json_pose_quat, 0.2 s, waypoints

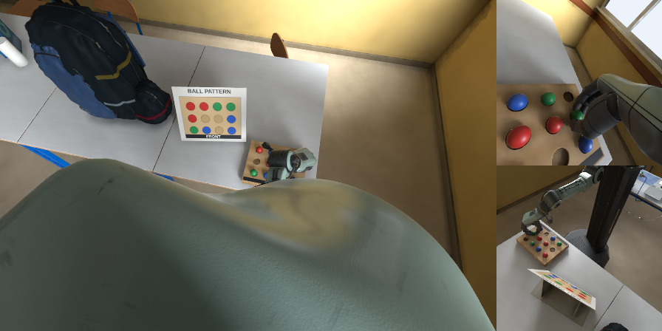R 521 113 810, 0 0 -100, 93 -37 0, 21, tips 20 37 148, 30 76 149, 8 78 149, -14 49 77. Camera 79 35 1717, 33 24 -91, 59 -81 0
{"arm": {"position": [0.521, 0.113, 0.810], "rotation": [0.000, 0.827, 0.562, -0.002], "gripper": 0.021, "thumb": [0.020, 0.037, 0.148], "index": [0.030, 0.076, 0.149], "middle": [0.008, 0.078, 0.149], "ring": [-0.014, 0.049, 0.077]}}

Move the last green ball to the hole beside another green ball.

{"arm": {"position": [0.521, 0.113, 0.809], "rotation": [0.001, 0.827, 0.562, -0.002], "gripper": 0.006, "thumb": [0.021, 0.047, 0.145], "index": [0.030, 0.073, 0.148], "middle": [0.008, 0.073, 0.147], "ring": [-0.014, 0.049, 0.074]}}
